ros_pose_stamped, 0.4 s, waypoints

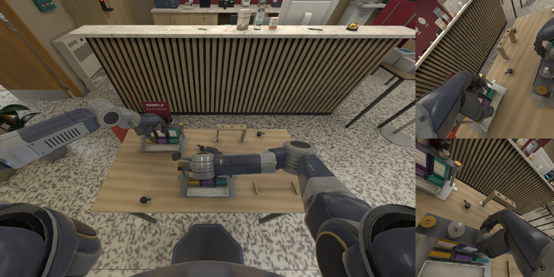R 405 1 151, 0 0 -100, 97 -25 0, 28, tips 15 25 125, 24 68 126, 6 69 126, -10 43 56, -22 41 51. L 498 220 244, 0 0 -100, -82 57 0, 41, tips 15 -19 124, 24 -75 126, 6 -75 126, -10 -40 66, -21 -39 59. Base. Head 0 52. Camera 109 2 721, 61 0 -79, 0 -100 0
right_pose: {position: {x: 0.4053, y: 0.0013, z: 0.1515}, orientation: {x: -0.790, y: -0.613, z: 0.000, w: 0.003}}
right_gripper: {position: 0.0280}
right_thumb: {thumb_x: 0.0150, thumb_y: 0.0252, thumb_z: 0.1246}
right_index: {index_x: 0.0237, index_y: 0.0676, index_z: 0.1258}
right_middle: {middle_x: 0.0063, middle_y: 0.0688, middle_z: 0.1258}
right_ring: {ring_x: -0.0103, ring_y: 0.0426, ring_z: 0.0557}
right_little: {little_x: -0.0219, little_y: 0.0414, little_z: 0.0510}
left_pose: {position: {x: 0.4976, y: 0.2204, z: 0.2439}, orientation: {x: -0.463, y: 0.887, z: -0.002, w: 0.000}}
left_gripper: {position: 0.0407}
left_thumb: {thumb_x: 0.0152, thumb_y: -0.0191, thumb_z: 0.1243}
left_index: {index_x: 0.0238, index_y: -0.0746, index_z: 0.1255}
left_middle: {middle_x: 0.0058, middle_y: -0.0750, middle_z: 0.1256}
left_ring: {ring_x: -0.0099, ring_y: -0.0399, ring_z: 0.0659}
left_little: {little_x: -0.0210, little_y: -0.0388, little_z: 0.0593}
base: {forward: 0.0000, left: 0.0000, turn_left: 0.000}
head: {pan: 0.001, tilt: 0.907}

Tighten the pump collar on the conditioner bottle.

right_pose: {position: {x: 0.4057, y: 0.0014, z: 0.1519}, orientation: {x: -0.583, y: -0.813, z: 0.002, w: 0.003}}
right_gripper: {position: 0.0361}
right_thumb: {thumb_x: 0.0152, thumb_y: 0.0204, thumb_z: 0.1249}
right_index: {index_x: 0.0241, index_y: 0.0722, index_z: 0.1258}
right_middle: {middle_x: 0.0063, middle_y: 0.0733, middle_z: 0.1259}
right_ring: {ring_x: -0.0101, ring_y: 0.0425, ring_z: 0.0556}
right_little: {little_x: -0.0215, little_y: 0.0413, little_z: 0.0509}
left_pose: {position: {x: 0.4976, y: 0.2207, z: 0.2438}, orientation: {x: -0.463, y: 0.886, z: -0.001, w: 0.000}}
left_gripper: {position: 0.0409}
left_thumb: {thumb_x: 0.0157, thumb_y: -0.0183, thumb_z: 0.1244}
left_index: {index_x: 0.0238, index_y: -0.0745, index_z: 0.1255}
left_middle: {middle_x: 0.0058, middle_y: -0.0749, middle_z: 0.1257}
left_ring: {ring_x: -0.0100, ring_y: -0.0405, ring_z: 0.0653}
left_little: {little_x: -0.0207, little_y: -0.0388, little_z: 0.0593}
base: {forward: -0.0001, left: 0.0001, turn_left: 0.000}
